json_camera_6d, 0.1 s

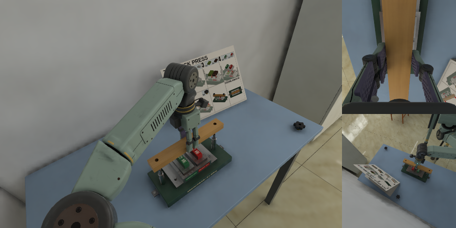R 57 91 631, 12 75 65, -55 -49 67, 39. Base. Camera 665, -12 -75 -65
{"arm": {"position": [0.057, 0.091, 0.631], "rotation": [-0.825, 0.444, -0.350, -0.551, -0.495, 0.672], "gripper": 0.039}, "base": [0.000, 0.000, 0.000]}

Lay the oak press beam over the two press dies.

{"arm": {"position": [0.057, 0.092, 0.633], "rotation": [-0.825, 0.443, -0.351, -0.552, -0.499, 0.668], "gripper": 0.027}, "base": [0.000, 0.000, 0.000]}
